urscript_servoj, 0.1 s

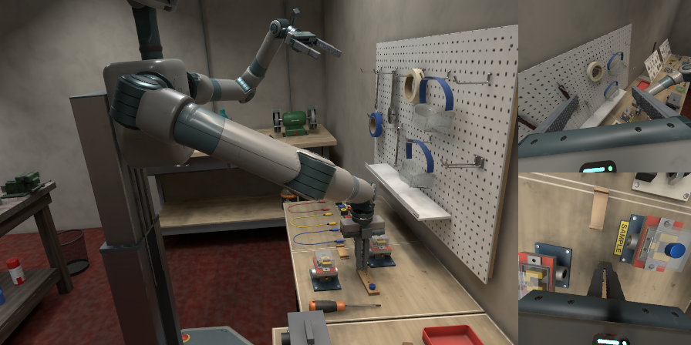R joints 65 14 -101 65 -106 64 -35, 645 -76 28, 0 0 -100, 100 4 0, 8. L joints 65 63 -22 112 -84 73 0, 624 314 693, 63 -63 -46, -71 -71 0, 128. Torso joints 862. Base. Camera 364 -1041 700, -3 95 -32, 100 0 -9
servoj([1.1317, 0.2436, -1.7678, 1.1286, -1.8585, 1.1252, -0.6157]) # right
rq_move(239) # right
servoj([1.1387, 1.0936, -0.3848, 1.9545, -1.4592, 1.2818, 0.0054]) # left
rq_move(0) # left
set_torso([0.862])
set_base([0.000, 0.000, 0.0000])

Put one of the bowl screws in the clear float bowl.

servoj([1.1661, 0.2708, -1.7625, 1.2058, -1.8540, 1.1610, -0.5770]) # right
rq_move(254) # right
set_base([0.000, 0.000, -0.0001])
